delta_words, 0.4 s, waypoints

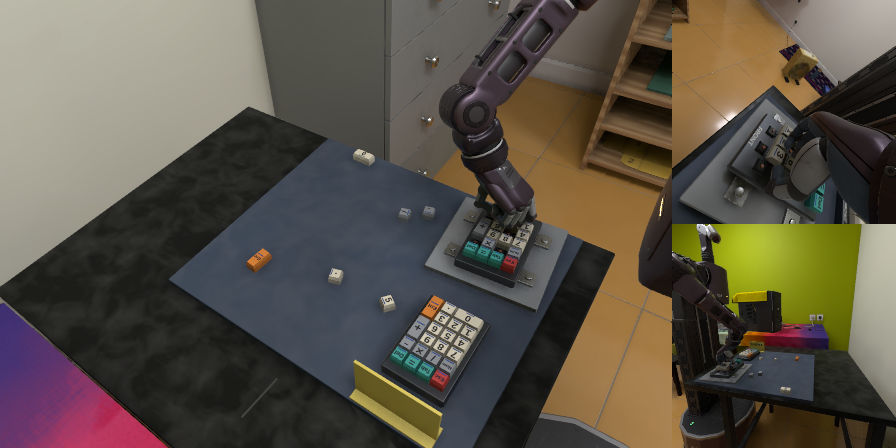R 221 605 571, -11 99 7, 82 13 -56, 15, tips 14 20 91, 14 58 92, 5 37 62, -8 33 56, -18 33 50. Base. Camera 665, -5 72 69, 100 6 0

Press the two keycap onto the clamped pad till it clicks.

R left 18 up 13 away 7 tipnear 4 cw 9 tipright 5 open 2t500500500i500504501m500500499r500500500l500500500 B500500500
